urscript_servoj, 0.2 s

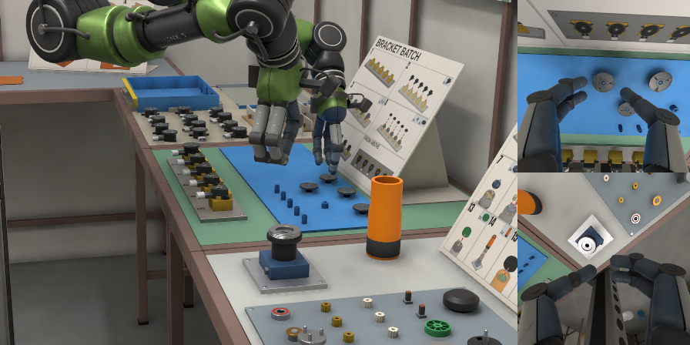R joints 49 -10 116 42 -109 91, 332 -400 990, 0 0 -100, -60 -80 0, 17, tips 0 -18 129, 12 16 131, -12 17 130. L joints -10 23 52 41 -74 85, 569 67 849, -1 0 -100, -6 -100 0, 47, tips 0 33 145, 12 -31 147, -12 -32 146. Torso joints 792. Base. Camera 13 -1514 1311, 24 93 -28, 97 -25 2
servoj([0.8482, -0.1703, 2.0165, 0.7315, -1.9093, 1.5916]) # right
rq_move(220) # right
set_thumb([0.000, -0.018, 0.129]) # right
set_index([0.012, 0.016, 0.131]) # right
set_middle([-0.012, 0.017, 0.130]) # right
servoj([-0.1689, 0.3969, 0.9003, 0.7232, -1.2926, 1.4805]) # left
rq_move(160) # left
set_thumb([0.000, 0.033, 0.145]) # left
set_index([0.012, -0.031, 0.147]) # left
set_middle([-0.012, -0.032, 0.146]) # left
set_torso([0.792])
set_base([0.000, 0.000, 0.0000])

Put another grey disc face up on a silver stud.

rq_move(219) # right
set_thumb([0.000, -0.018, 0.130]) # right
set_index([0.012, 0.017, 0.131]) # right
set_middle([-0.012, 0.016, 0.130]) # right
servoj([-0.1667, 0.4020, 0.8783, 0.7297, -1.2776, 1.4632]) # left
rq_move(161) # left
set_index([0.012, -0.032, 0.147]) # left
set_middle([-0.012, -0.031, 0.146]) # left
set_base([0.000, 0.000, 0.0001])
